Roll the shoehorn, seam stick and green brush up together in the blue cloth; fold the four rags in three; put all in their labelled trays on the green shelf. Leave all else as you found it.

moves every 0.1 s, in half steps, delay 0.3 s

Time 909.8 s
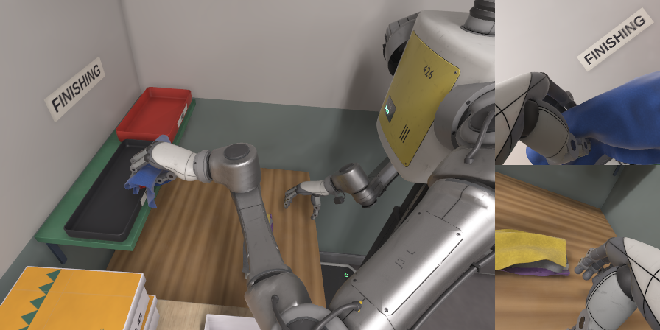C541 R557693414485598487415494552084t510501634i525601635m507601636r489601632e658634457 L448608368436576511575565486014t516466634i525433635m506438634r488439632e526590275

L454506507500502500500t501490498e482492519
L457512507500500497500t501490498
L458514505t501490498
L461518505t501490497
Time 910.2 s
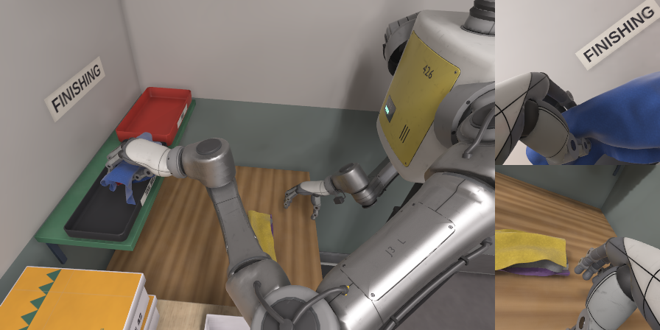C541 R557693414485598487415494552084t510501634i525601635m507601636r489601632e658634458 L437608370437577511576564486014t516466634i525433635m506438634r488439632e522588280

L466520504500502500500t501490497
L479514501t501490497
L493504502500500500500t501491498
Lt501491498
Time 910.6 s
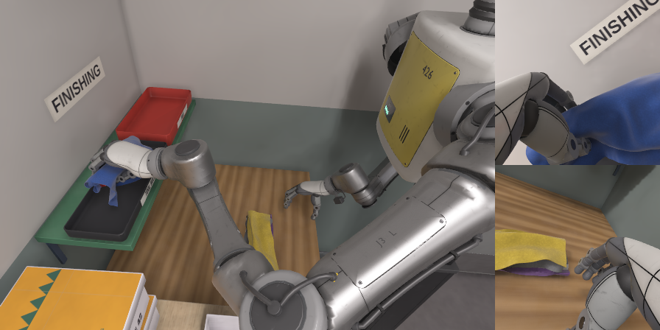C541 R557693414485598487415494552084t510501634i525601635m507601636r489601632e658635458 L426612371439578511577562486014t516466634i525433635m506438634r488439632e519588284

Lt501491498
Lt501491498
L503498500t501490498
Lt501490498
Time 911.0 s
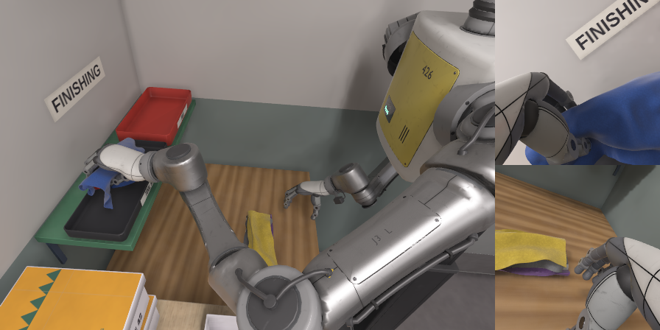C541 R557693414485598487415494552084t510501634i525601635m507601636r489601632e658635458 L423614371439579511577562485014t516466634i525433635m506438634r488439632e519589286

L504498498t501491497
Lt501491497
Lt501491497
Lt501491498
Lt501491498
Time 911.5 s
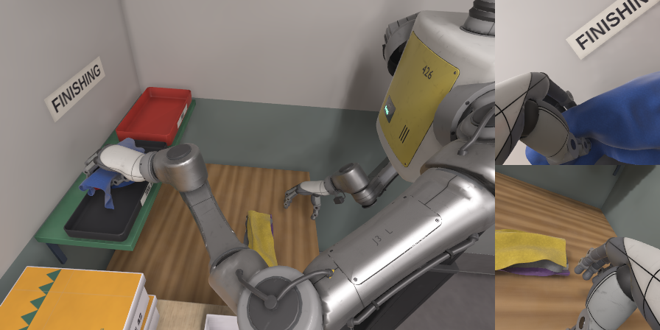C541 R557693414485598487415494552084t510501634i525601635m507601636r489601632e658635458 L423614371439578511577562485014t516466634i525433635m506438634r488439632e519589285

Lt501491498
Lt501491498
Lt501491498
Lt501491498
Lt501491498
Lt501491498
Lt501491498
Lt501491498
Lt501491498
Lt501491498
Lt501491498
Lt501491497
Lt501491497
Lt501491498
Lt501491498
Lt501491498
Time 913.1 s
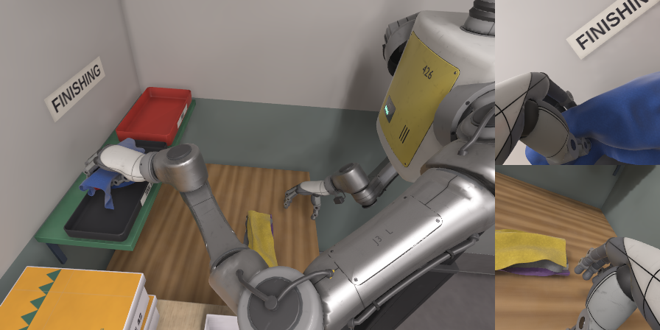C541 R557693414485598487415494552084t510501634i525601635m507601636r489601632e658635458 L423614371439578511577562485014t516465634i525433635m506438634r488439632e519589285

Lt501491498
Lt501491498
Lt501491498
Lt501491498
Lt501491498
Lt501491498
Lt501491498
Lt501491498
Lt501491498
Lt501491497
Lt501491497
Lt501491498
Lt501491498
Lt501491498
Lt501491498
Lt501491498
Lt501491498
Lt501491498
Lt501491498
Lt501491498
Lt501491498
Lt501491498
Lt501491498
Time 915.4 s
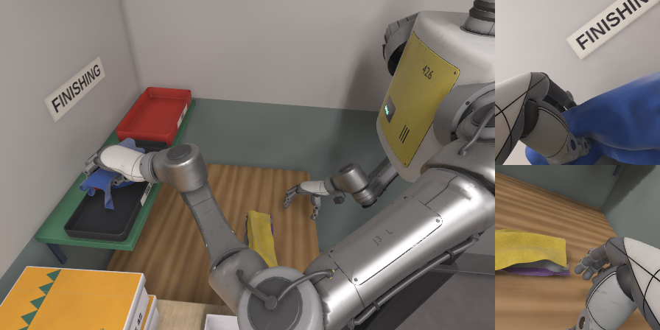C541 R557693414485598487415494552084t510501634i525601635m507601636r489601632e658635458 L423614371439578511577562485014t516466634i525433635m506438634r488439632e519589285

Lt501491497
Lt501491497
Lt501491498
L502490501500500497500t501491498
L499476502499500492500t501491498
L496466502500502487500t501491498e480454500
L493464502500502484500t501491498
L492470501500500484500t501491498
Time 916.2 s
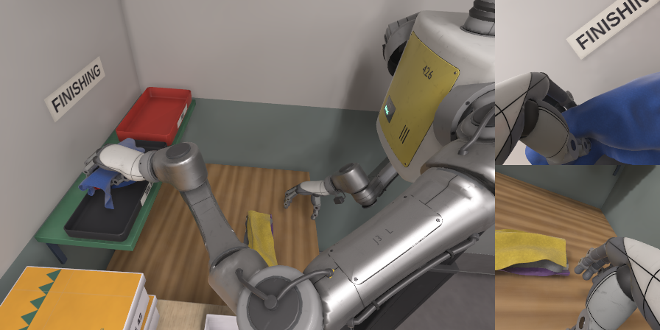C541 R557693414485598487415494552084t510501634i525601635m507601636r489601632e658635458 L423613371440580511578561485014t516466634i525433635m506438634r488440632e519588285

L492478501498500483500t501491498
L490484503498502483500t501491498
L490490503500502484500t501491498
L489494501500502484500t501491498
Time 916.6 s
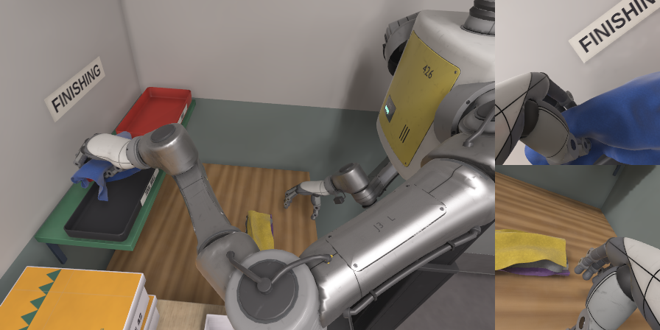C541 R557693414485598487415494552084t510501634i525601635m507601636r489601632e658634458 L421608371450586511584552484014t516465634i525433635m506438634r488440632e515579285

L488494503498502483500t501491498
L485494503498502483500t501491498
L485494503500500484500t501491497
L483496502498500486500t501491497
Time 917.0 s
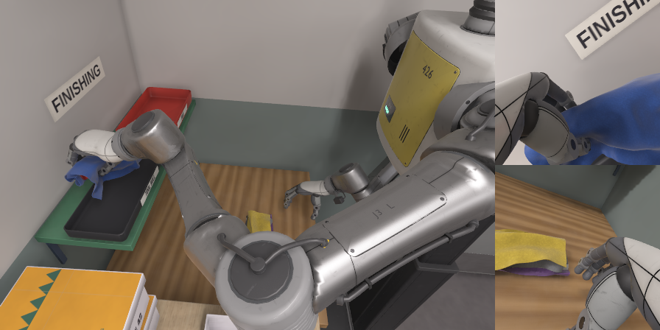C541 R557693414485598487415494552084t510501634i525601635m507601636r489601632e658634458 L419607371461591511590541482013t516465634i525433635m506438634r488440632e512572287

L483496502497502485500t501491498
L486494502498502486500t501492498
L493494502t501492498e489478514
Lt501492498e496490505
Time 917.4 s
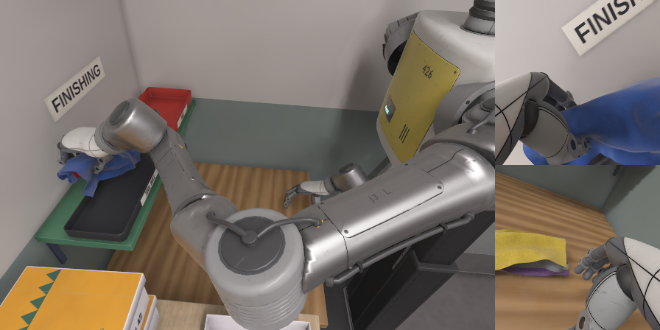C541 R557693414485598487415494552084t510501634i525601635m507601636r489601632e658634458 L416607372470595511593531482013t516464634i525433635m506438634r488441632e509567290

Lt501492498
Lt501492498
Lt501492498
Lt501492498
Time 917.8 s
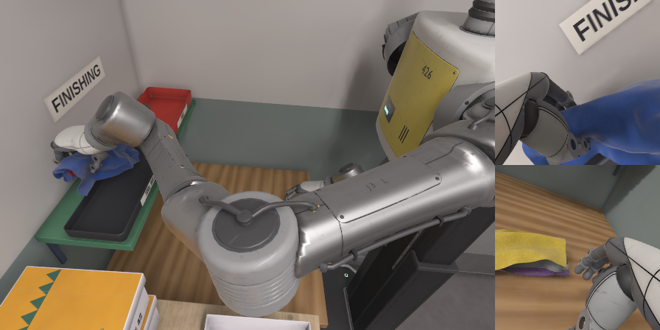C541 R557693414485598487415494552084t510501634i525601635m507601636r489601632e658635458 L414606372477597510595525480012t516464634i525433635m506438634r488441632e507562293

Lt501492498
Lt501492498
Lt501492498
Lt501492498
Lt501492498
Lt501492498
Lt501492498
Lt501492498
Lt501492498
Lt501492498
Lt501492498
Lt501492498
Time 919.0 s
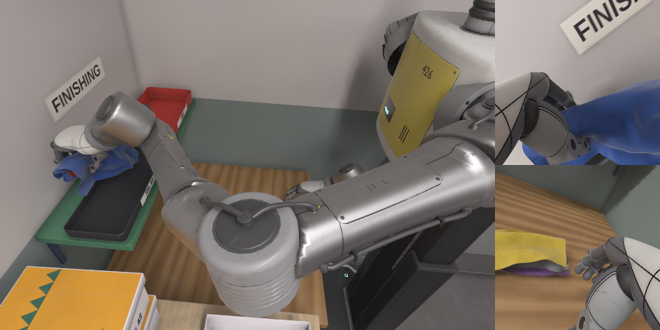C541 R557693414485598487415494552084t510501634i525601635m507601636r489601632e658634458 L414606372476597510595525481012t516464634i525433635m506438634r488441632e507563293

Lt501492498
Lt501492498
Lt501492498
Lt501492498
Lt501492498
Lt501492498
Lt501492498
Lt501492498
Lt501492498
Lt501492498
Lt501492498
Lt501492498
Lt501492498
Lt501492498
Lt501492498
Lt501492498
Lt501492498
Lt501492498
Lt501492498
Lt501492498
Lt501492498
Lt501492498
Lt501492498
Lt501492498
Lt501492498
Lt501492498
Lt501492498
Lt501492498
Lt501492498
Lt501492498
Lt501492498
Lt501492498
Lt501492498
Lt501492498
Lt501492498
Lt501492498
Lt501492498
Lt501492498
Lt501492498
Lt501492498
Lt501492498
Lt501492498
Lt501492498
Lt501492498
Lt501492498
Lt501492498
Lt501492498
Lt501492498
Lt501492498
Lt501492498
Lt501492498
Lt501492498
Lt501492498
Lt501492498
Lt501492498
Lt501492498
Lt501492498
Lt501492498
Lt501492498
L503494500501500506500t501492498
L503488500502498517500t501492498
L504486501503498525500t501492498
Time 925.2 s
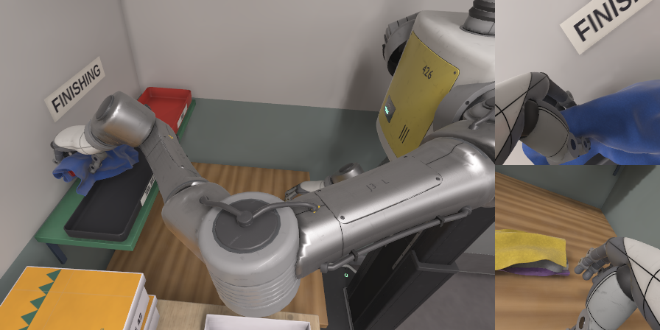C541 R557693414485598487415494552084t510501634i525601635m507601636r489601632e658634458 L414606372476597510595525481012t516464634i525433635m506438634r488441632e507563293

L506486502502498527500t501492498
L504488501502498527500t501492498
L504490501503498528500t501492498
L504494501503498528500t501492498
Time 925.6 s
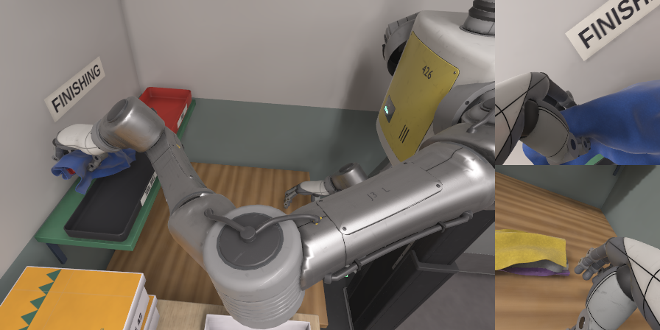C541 R557693414485598487415494552084t510501634i525601635m507601636r489601632e658634458 L413605372467594511592535482013t516464634i525433635m506438634r488441632e508566291

L504496501503498528500t501492498
L504498501503498525500t501492498e513542503
L504500501503498525500t501492498
L504500501502498527500t501492498
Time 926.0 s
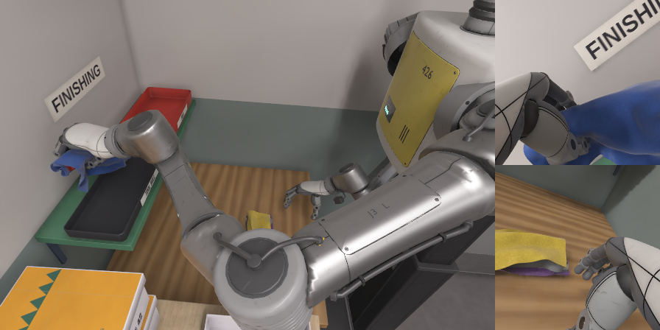C541 R557693414485598487415494552084t510501634i525601635m507601636r489601632e658634458 L413602372448584511583554484013t516464634i525432635m506438634r488441632e511574289

L504504501502498527500t500493498
L503502502503498525500t500493498e513540510
L503504502503498525500t500493498
L503500500503496525500t500493498
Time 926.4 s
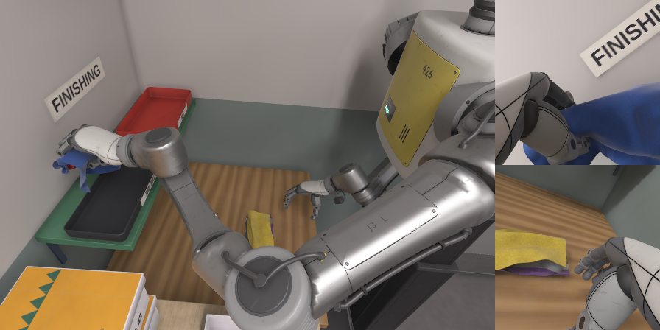C541 R557693414485598487415494552084t510501634i525601635m507601636r489601632e658634458 L413602372435575511573566485011t516463634i525434635m506438634r488441632e514583289

L504502501503498525500t500493498
L504502501503498525500t500493498
L504502501503498525500t500493498e509526515
L504502501502498520500t500493498
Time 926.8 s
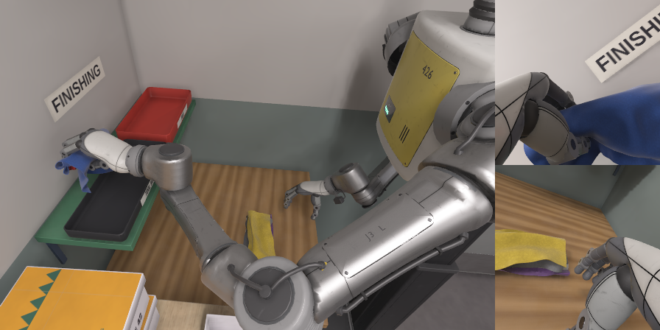C541 R557693414485598487415494552084t510501634i525601635m507601636r489601632e658634458 L412602372422562511561579488011t516463634i525435635m506438634r488440632e517591291

Lt500493498
Lt500493498
Lt500493498
Lt500493498
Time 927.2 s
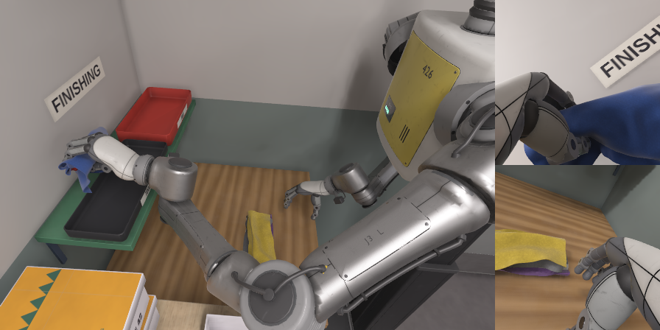C541 R557693414485598487415494552084t510501634i525601635m507601636r489601632e658634458 L412602372412547511546588490011t516463634i525435635m506438634r488440632e520597293

Lt500493498
Lt500493498
Lt500493498
Lt500493498
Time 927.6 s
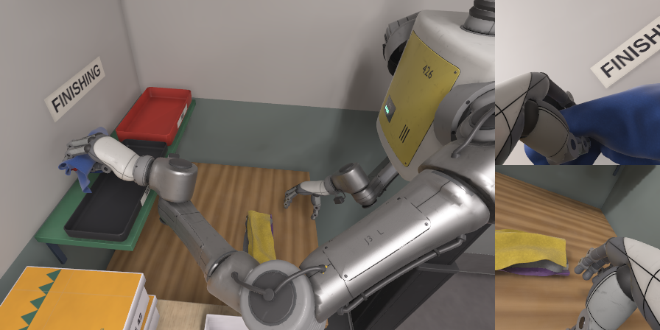C541 R557693414485598487415494552084t510501634i525601635m507601636r489601632e658634458 L412602372412547511546588490011t516463634i525435635m506438634r488440632e520597293

Lt500493498
Lt500493498
Lt500493498
Lt500493498
Lt500493498
Lt500493498
Lt500493498
Lt500493498
Lt500493498
Lt500493498
Lt500493498
Lt500493498
Lt500493498
Lt500493498
Lt500493498
Lt500493498
Lt500493498
Lt500493498
Lt500493498
Lt500493498
Lt500493498
Lt500493498
Lt500493498
Lt500493498
Lt500493498
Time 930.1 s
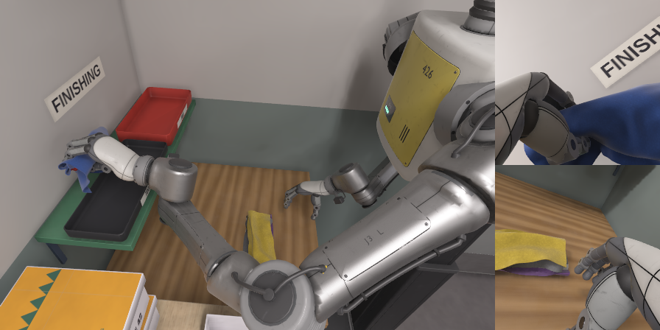C541 R557693414485598487415494552084t510501634i525601635m507601636r489601632e658634458 L412602372412547511546588490010t516463633i524435634m506438634r488440632e520597293

Lt500493498
Lt500493498
Lt500493498
Lt500493498
Lt500493498
Lt500493498
Lt500493498
Lt500493498
Lt500493498
Lt500493498
Lt500493498
Lt500493498
Lt500493498
Lt500493498
Lt500493498
Lt500493498
Lt500493498
Lt500493498
Lt500493498
Lt500493498
Lt500493498
Lt500493498
Lt500493498
Lt500493498
Lt500493498
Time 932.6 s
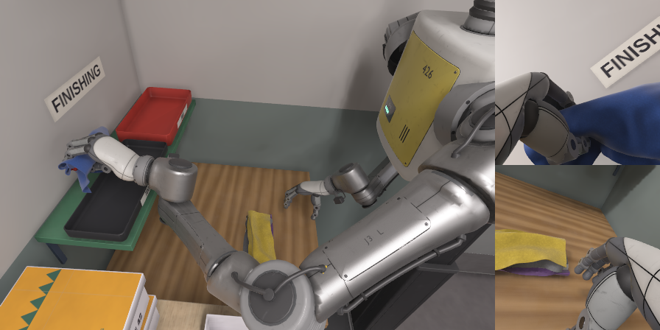C541 R557693414485598487415494552084t510501634i525601635m507601636r489601632e658634458 L412602372412547511546588490010t516463633i524435634m506438634r488440632e520597293

Lt500493498
Lt500493498
Lt500493498
Lt500493498
Lt500493498
Lt500493498
Lt500493498
Lt500493498
Lt500493498
Lt500493498
Lt500493498
Lt500493498
Lt500493498
Lt500493498
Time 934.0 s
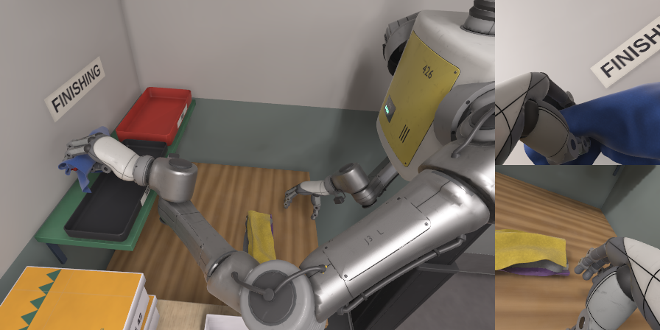C541 R557693414485598487415494552084t510501634i525601635m507601636r489601632e658634458 L412602372412547511546588490010t516463633i524435634m506438634r488440632e520597293

Lt500493498
Lt500493498
Lt500493498
L504502501t500493498
L506508502t500493498
L506514502t500493498
L507516501t500493498
L508516499t500493498
L508514499t500493498
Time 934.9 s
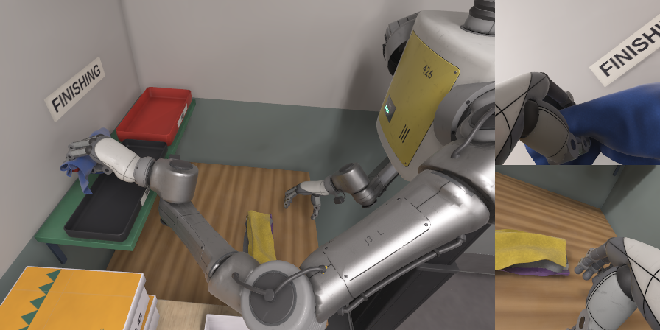C541 R557693414485598487415494552084t510501634i525601635m507601636r489601632e658634458 L413604372412547511546588490010t516463633i524435634m506438634r488440632e520598293

L509512502t500493498
L512512501501500498500t500493498
L512510501501500496500t500493498
L511510499499500494500t500493498
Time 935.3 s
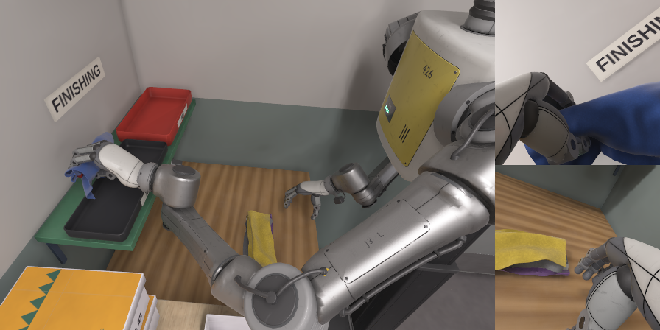C541 R557693414485598487415494552084t510501634i525601635m507601636r489601632e658634458 L414607372412547511546588490010t516463633i524435634m506438634r488440632e521600293

L514510498t500493498
L514510498499500494500t500493498
L516508500t500493498e501498493
L514508501501500496500t500493498
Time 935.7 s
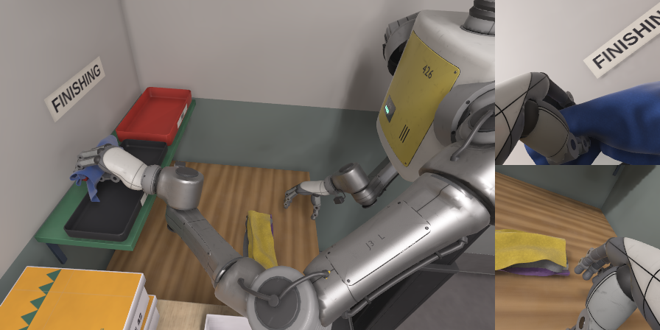C541 R557693414485598487415494552084t510501634i525601635m507601636r489601632e658634458 L416610372414550511549587490010t516463633i524435634m506438634r488440632e522601293

L513508500499500492500t500493498
L513508500498502486500t500493498
L516506500498502483500t500493498
L516508500499502482500t500494498
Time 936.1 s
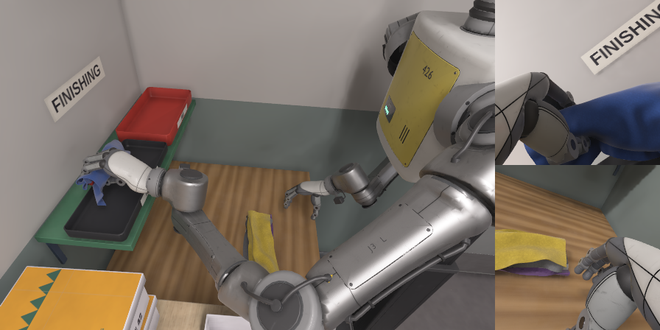C541 R557693414485598487415494552084t510501634i525601635m507601636r489601632e658635458 L418613371416553511552585490010t516463633i524435634m506438634r488440632e523601291

L516508500499502482500t500494499
L516508500498502480500t500494499
L514506501498500480500t500494499
L513508500498500480500t500494498
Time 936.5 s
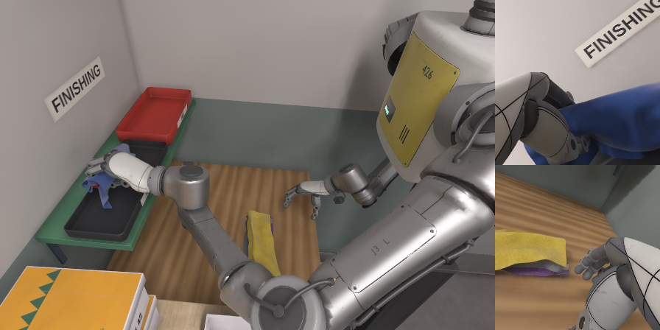C541 R557693414485598487415494552084t510501634i525601635m507601636r489601632e658635458 L421615371422561512560579488009t517462633i524435634m506438634r488441632e524600289

L513510500499502479500t500495498
L513508500497502478500t500495498
L513506500497502478500t500495499
L513506500497502475500t500495499e483462492
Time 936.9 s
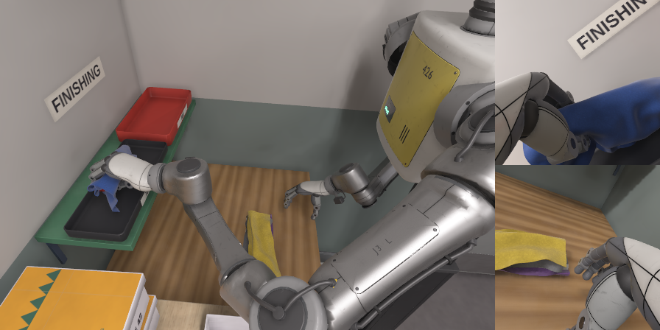C541 R557693414485598487415494552084t510501634i525601635m507601636r489601632e658635458 L424619371432573512572568487009t517461633i524435635m506438634r488441631e523598287

L513508500497502475500t500495499i500505499e482460494
L510506500497502475500t500495498
L510508500497504475500t500495498
L507504501499502476500t500495499
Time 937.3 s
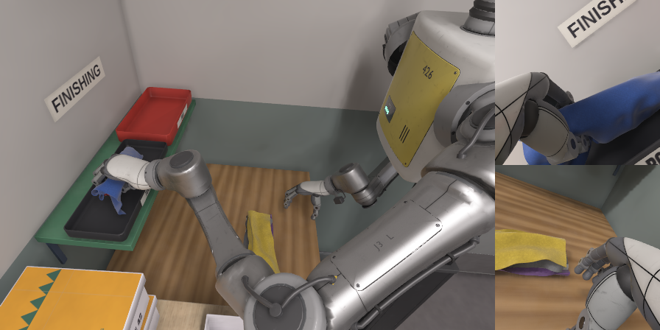C541 R557693414485598487415494552084t510501634i525601635m507601636r489601632e658634458 L426621371444582512581557485009t517462633i524434635m506438634r488441631e521592285

L506504502497502478500t500495499
L506504502496502479500t500494499
L504502501498502480500t500494498
L504502501499502482500t500494498
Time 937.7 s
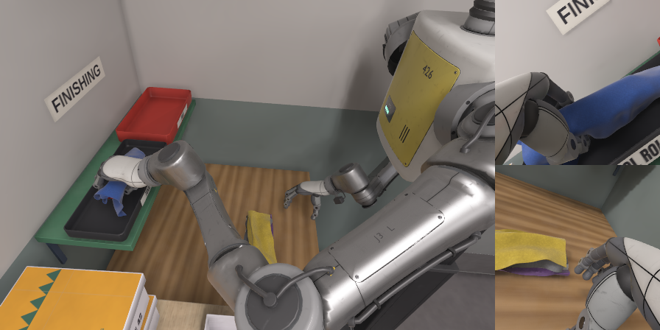C541 R557693414485598487415494552084t510501634i525601635m507601636r489601632e658634458 L428623371461591512590540483010t517462633i525434635m506438634r488441631e518586285

L503502500498502483500t500494498
L503504500496502482500t500494499
L502502501498502480500t500495499e484468510
L502500501499502482500t500495499
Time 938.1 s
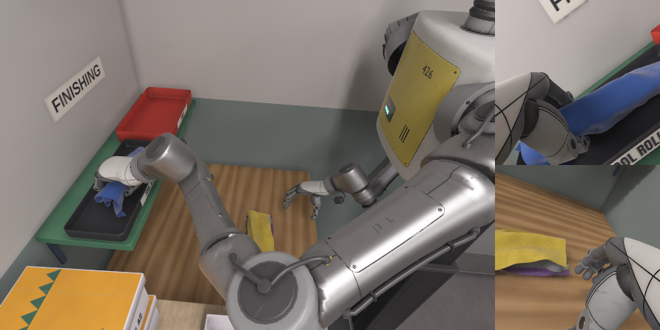C541 R557693414485598487415494552084t510501634i525601635m507601636r489601632e658634458 L429625371474596511594528481009t517462633i525434635m506438634r488441631e515580285

L502498501498502486500
hold
hold
Lt500494499
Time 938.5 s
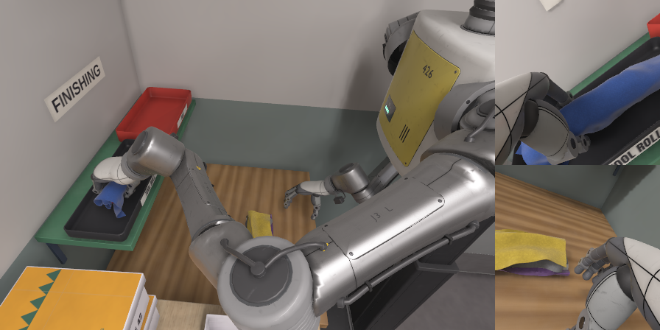C541 R557693414485598487415494552084t510501634i525601635m507601636r489601632e658634458 L429626370487599510597515480009t517462633i525434635m506438634r488441631e513575287

Lt500494499
Lt500494498
Lt500494498i499506499m500501500r500501500
L503498502t500494498
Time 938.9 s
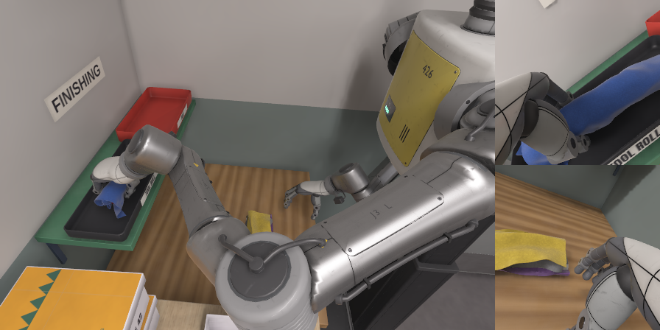C541 R557693414485598487415494552084t510501634i525601635m507601636r489601632e658634458 L430626370488599510597513479009t517462634i525434635m506438634r488441631e512574287

Lt500494499
Lt500494499
Lt500494499m500502500
Lt500494498i499506498r500501500
